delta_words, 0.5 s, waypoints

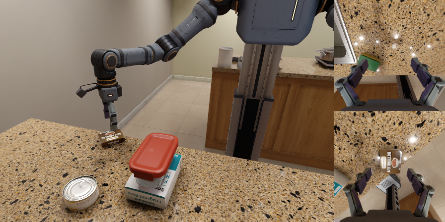R -209 370 654, -3 100 -2, -45 1 89, 92. L 455 321 288, 0 100 0, -95 0 32, 106. Camera 452, 0 44 90, 100 0 0

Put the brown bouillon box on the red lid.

R left 7 down 62 away 2 tipaway 0 L right 0 tipaway 0
